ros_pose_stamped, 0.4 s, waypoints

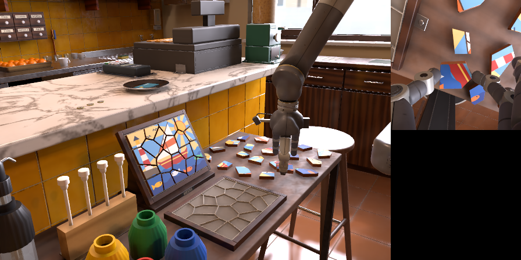R 410 125 64, 1 0 -100, 42 -91 1, 52, tips 0 -38 176, 30 99 175, 0 38 178, -30 99 175. Base. Camera -15 1039 517, 62 -71 -33, -76 -65 -3
pose: {position: {x: 0.4099, y: 0.1250, z: 0.0638}, orientation: {x: 0.977, y: 0.214, z: 0.004, w: 0.003}}
gripper: {position: 0.0523}
thumb: {thumb_x: 0.0000, thumb_y: -0.0378, thumb_z: 0.1760}
index: {index_x: 0.0303, index_y: 0.0993, index_z: 0.1750}
middle: {middle_x: 0.0000, middle_y: 0.0378, middle_z: 0.1779}
ring: {ring_x: -0.0303, ring_y: 0.0993, ring_z: 0.1750}
base: {forward: 0.0000, left: 0.0000, turn_left: 0.000}

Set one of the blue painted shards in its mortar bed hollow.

pose: {position: {x: 0.4225, y: 0.2717, z: 0.0649}, orientation: {x: 0.919, y: 0.394, z: 0.007, w: 0.015}}
gripper: {position: 0.0377}
thumb: {thumb_x: 0.0000, thumb_y: -0.0312, thumb_z: 0.1750}
index: {index_x: 0.0303, index_y: 0.0990, index_z: 0.1752}
middle: {middle_x: 0.0000, middle_y: 0.0289, middle_z: 0.1763}
ring: {ring_x: -0.0303, ring_y: 0.0990, ring_z: 0.1752}
